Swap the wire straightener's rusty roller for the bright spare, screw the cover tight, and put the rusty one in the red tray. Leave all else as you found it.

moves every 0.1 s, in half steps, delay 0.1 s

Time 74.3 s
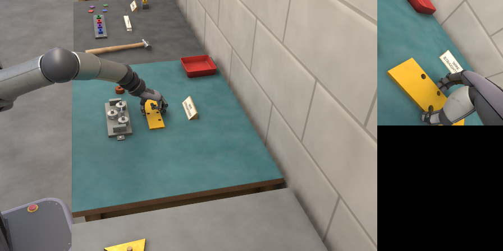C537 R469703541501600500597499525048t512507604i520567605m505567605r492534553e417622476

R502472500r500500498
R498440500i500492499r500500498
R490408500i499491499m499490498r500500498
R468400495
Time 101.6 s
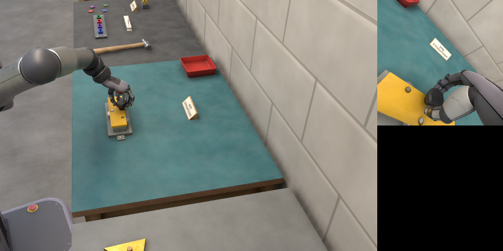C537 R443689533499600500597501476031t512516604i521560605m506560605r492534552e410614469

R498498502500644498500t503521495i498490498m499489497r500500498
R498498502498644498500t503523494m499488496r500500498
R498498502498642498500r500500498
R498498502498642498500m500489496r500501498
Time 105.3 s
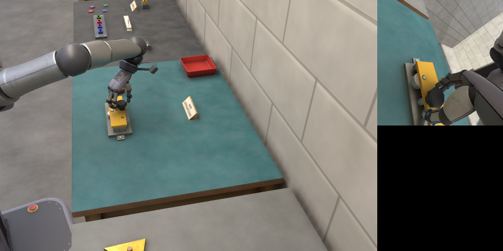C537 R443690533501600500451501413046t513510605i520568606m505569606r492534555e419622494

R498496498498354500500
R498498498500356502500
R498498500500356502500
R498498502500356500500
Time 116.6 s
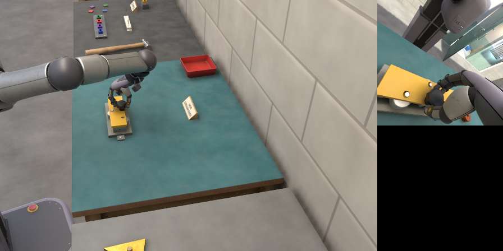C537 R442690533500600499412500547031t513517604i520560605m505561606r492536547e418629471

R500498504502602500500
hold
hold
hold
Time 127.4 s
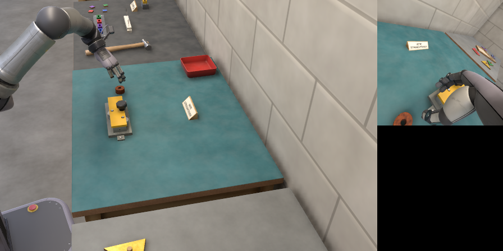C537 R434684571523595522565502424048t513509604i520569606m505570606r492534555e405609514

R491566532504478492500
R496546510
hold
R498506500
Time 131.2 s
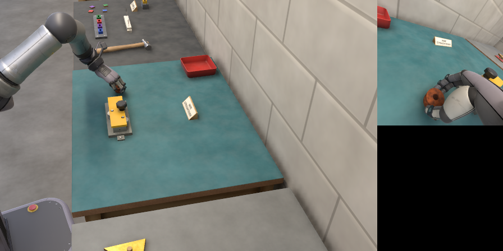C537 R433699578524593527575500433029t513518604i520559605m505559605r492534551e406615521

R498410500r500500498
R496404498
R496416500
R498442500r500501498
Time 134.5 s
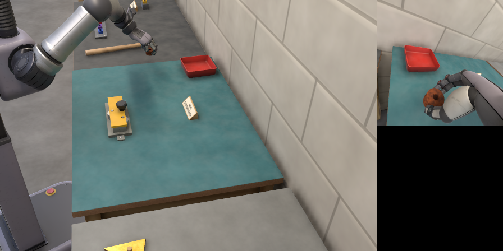C537 R466682621519593530584501445029t513518604i520559605m505559605r491536546e429613551

R626506497
R626506497
R626504497
R624504499
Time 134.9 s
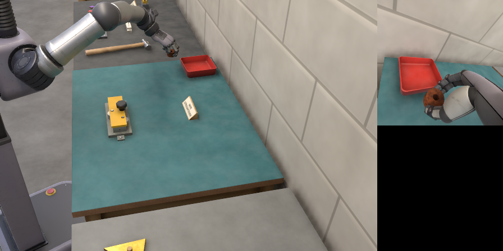C537 R488684620519593530584501445029t513518604i520559605m505559605r491536546e435621552

R618506499
R590520498
R556530499
R524526501t501522494i499490498
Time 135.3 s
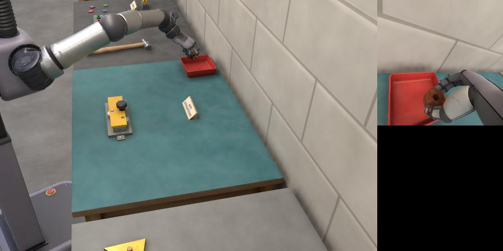C537 R505687620519593530584501445029t513518604i520559605m505559605r491536546e437632556

hold
hold
hold
hold
hold
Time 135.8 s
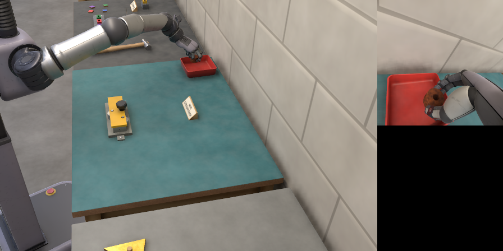C537 R506689620520593531584500445029t512518604i520559605m505559605r491536546e437633557

hold
R494496502
hold
hold
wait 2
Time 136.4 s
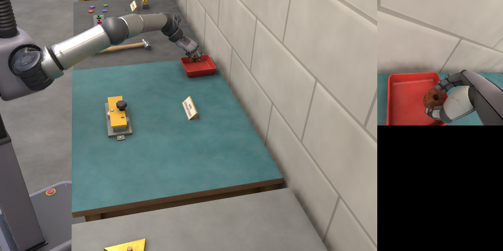C537 R506689620520593531584500445029t512518604i520559605m505559605r491536546e437633557

R506506514
R513516526
R515538530
R511550524
R504550512
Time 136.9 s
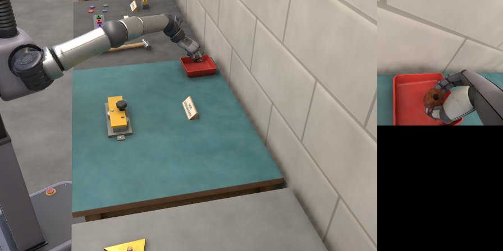C537 R508693624519593530584500445029t512518604i520559605m505559605r491536546e435642563

R500538504
R498526500
R498520500
R498512500
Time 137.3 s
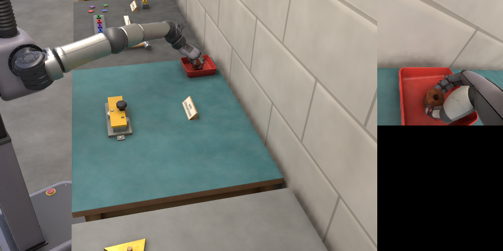C537 R509700625520593531584500445029t512518604i520559605m505559605r491536546e435646565

hold
hold
Rt502517496i499492498m500492497
R498500500t500506499i500497499m500497499
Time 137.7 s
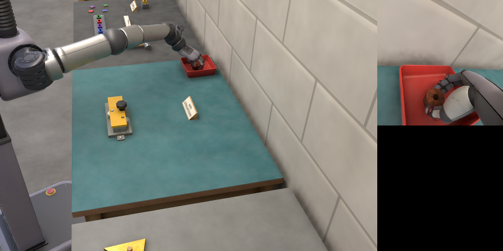C537 R509701625520593531584500445029t512518604i520559605m505559605r491536546e435647565

R498496502t500499500i500501500m500501500
R498488500t500498500i500502500m500502500
R498468500t500497500i500503500m500503500
R496442498t500496500i500504500m500504500
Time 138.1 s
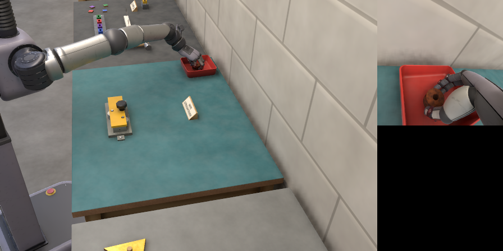C537 R509701625520593531584500445033t512515605i520561605m505561605r491536546e435646565

R490412496t500492500i500509500m500510500r500499504
R482392488t500494500m500508500
R467386475r501499504
R449392461r501499505
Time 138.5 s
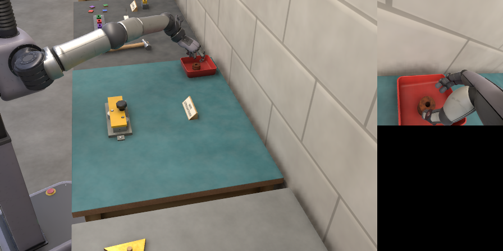C537 R508686624520593531584500445049t512508605i520569605m505570605r491535550e436634560

R433406448
R426420442r500499504
R431438448r500500502
R443454458
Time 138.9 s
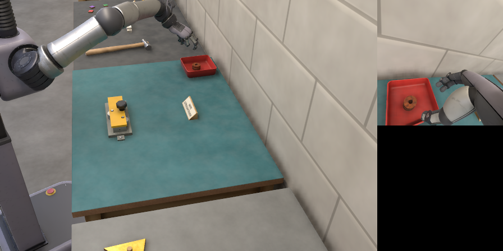C537 R497670616520593531584500445050t512508605i520570605m505570605r492534555e435617546

R465472475
hold
hold
hold
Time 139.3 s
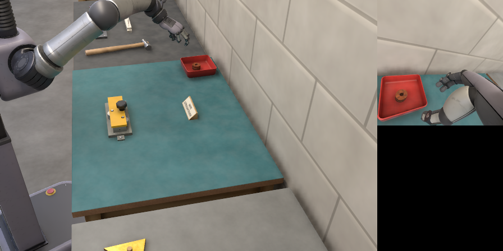C537 R491666611520593531584500445050t512508605i520570605m505570605r492534556e434614541

hold
hold
R496498500
hold
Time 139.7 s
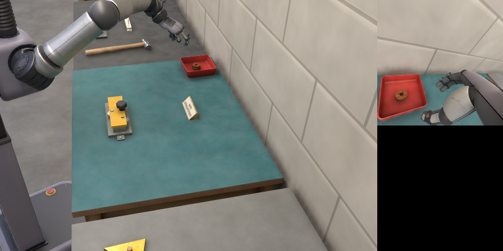C537 R491666611520593531584500445050t512508605i520570605m505570605r492534556e434614541

hold
hold
hold
hold
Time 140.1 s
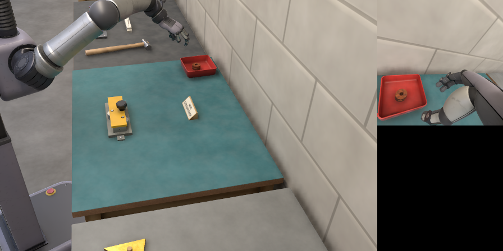C537 R491666611520593531584500445050t512508605i520570605m505570605r492534556e434614541

done
